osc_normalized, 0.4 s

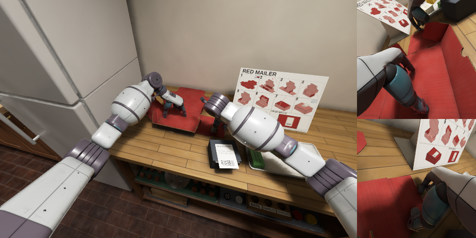R 695 -257 5, -1 8 -100, 37 -93 -8, 30, tips 24 24 133, 24 95 137, 9 54 93. L 814 -3 21, 1 0 -100, -3 100 0, 72, tips 21 5 154, 20 -118 156, 9 -56 79. Base. Head -2 44. Camera 188 -3 594, 72 -2 -70, -3 -100 0

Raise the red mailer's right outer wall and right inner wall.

[0.006, 0.023, 0.111, 0.133, -0.046, -0.002, 0.75, 0.000, 0.000, 0.000, -0.001, -0.012, -0.007, 0.000, 0.000, 0.000, 0.000, 0.000, 0.000, 0.000, 0.000, 0.000, 0.05, 0.000, 0.000, 0.000, 0.000, 0.000, 0.000, 0.000, 0.000, 0.000, 0.000, 0.000, 0.000, 0.000, 0.000]
